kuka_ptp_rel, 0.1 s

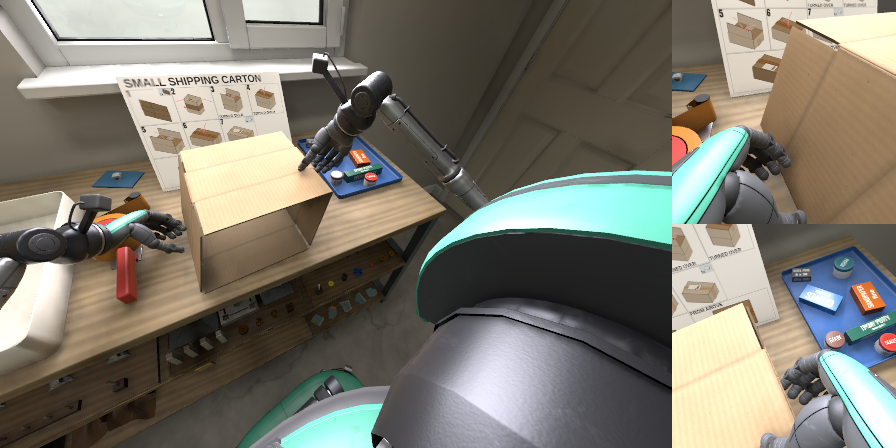R joints 24 57 0 116 59 -87 89, 515 -309 181, 19 64 -75, 61 -67 -42, 49, tips 16 16 124, 21 81 125, 4 78 125, -12 78 122, -27 80 109. L joints 50 26 -47 82 64 -53 30, 585 5 46, -20 -57 -80, -96 26 7, 47, tips 15 -15 125, 22 -78 125, 4 -78 125, -13 -79 122, -28 -81 109. Torso joints 228. Base. Head -39 42. Camera 126 -52 496, 47 -47 -75, -62 -78 9

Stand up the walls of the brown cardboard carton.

R: PTP_REL {A1 -0.67, A2 -0.94, A3 1.02, A4 -1.58, A5 3.00, A6 2.21, A7 -5.50}
R: GRIP(48.6)
L: PTP_REL {A1 -0.76, A2 0.34, A3 1.43, A4 -0.96, A5 5.55, A6 1.15, A7 -1.62}
L: GRIP(47.7)
